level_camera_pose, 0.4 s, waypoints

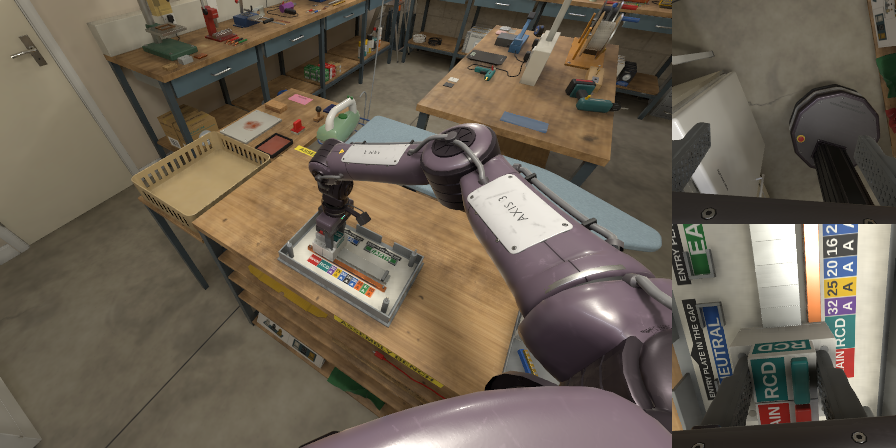R 0 652 513, 0 100 0, -56 0 -83, 44. L -512 374 60, 0 100 0, 84 0 55, 110. Base. Head -21 49. Camera 1594, 0 75 66, 100 0 0
R500663378500600500444500417044 L372593265500600500584500555110 B500500500 E500500

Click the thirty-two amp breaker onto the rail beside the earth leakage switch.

R500662378500600500444500417054
